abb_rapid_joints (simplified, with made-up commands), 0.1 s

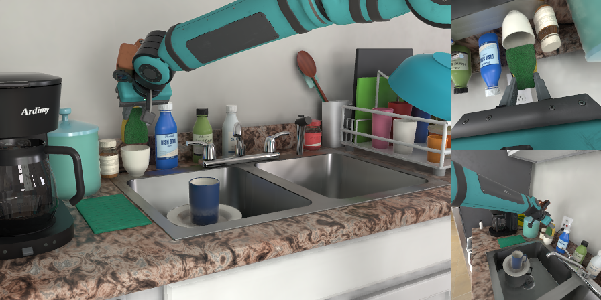R joints -28 20 86 -43 30 53, 938 373 156, 80 4 -59, -5 100 -1, 31. Camera -163 641 313, 89 -41 -22, -42 -91 0
MoveAbsJ [-27.6,19.7,86.0,-42.5,30.1,53.3], v10, fine, tool0;
g_MoveTo 31.3;

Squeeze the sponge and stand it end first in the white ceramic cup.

MoveAbsJ [-27.6,20.2,87.7,-44.7,28.7,56.0], v150, fine, tool0;
g_MoveTo 30.4;
